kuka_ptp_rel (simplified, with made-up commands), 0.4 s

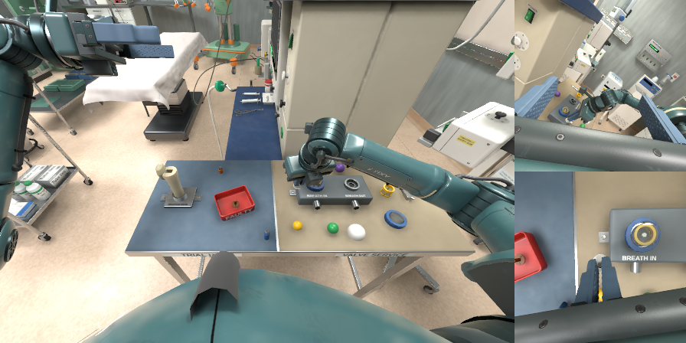R joints 51 45 -57 118 -130 95 56, 456 -184 116, 33 0 -94, 6 -100 2, 6. L joints 58 31 -21 93 -63 72 -16, 501 90 448, 6 -100 -7, -92 -8 39, 110. Torso joints 487. Base. Head -9 46. Camera 109 -12 536, 69 -10 -72, -15 -99 0

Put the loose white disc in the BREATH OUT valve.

R: PTP_REL {A1 -4.35, A2 12.58, A3 5.57, A4 -1.03, A5 1.94, A6 -5.66, A7 1.12}
R: GRIP(3.8)
